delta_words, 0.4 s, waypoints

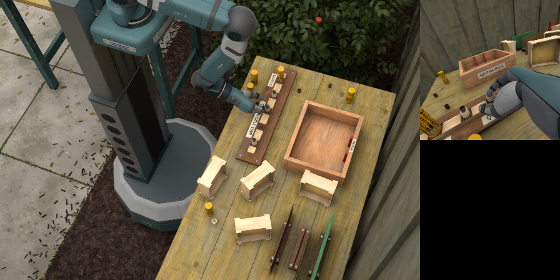R 69 1602 1034, 74 58 34, 41 0 -91, 13, tips 15 27 125, 15 67 125, 6 44 74. Camera 1662, -7 87 48, 100 8 0

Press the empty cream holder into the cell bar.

R left 1 down 21 away 3 tipaway 0 close 1t500500500i500500500m500500500
